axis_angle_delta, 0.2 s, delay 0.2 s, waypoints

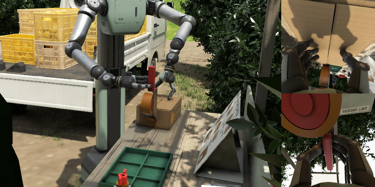R 744 -222 257, 79 62 1, -62 79 4, 16, tips 0 -18 145, 23 15 145, 0 16 146, -23 16 147. L 609 -40 137, 18 -40 -90, 78 61 -12, 59, tips 0 42 144, 23 -47 146, 0 -34 146, -23 -33 146. Base. Camera 2079 -1143 683, -81 52 -28, 54 84 3

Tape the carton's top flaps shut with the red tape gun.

right position: 0.1 0.0 0.1; rotation: -0.98 0.18 -0.10 0.3; gripper: 0.2; thumb: 0.0 2.2 -1.0; index: 0.0 -1.9 -0.8; middle: 0.0 -1.2 -0.5; ring: 0.0 -1.3 -0.5
left position: -0.2 0.1 -0.9; rotation: 0.13 0.98 -0.16 0.3; gripper: 4.5; thumb: 0.0 -1.1 -0.1; index: 0.0 1.6 0.0; middle: 0.0 0.2 0.0; ring: 0.0 0.0 0.0
base: 0.0 0.0 0.0
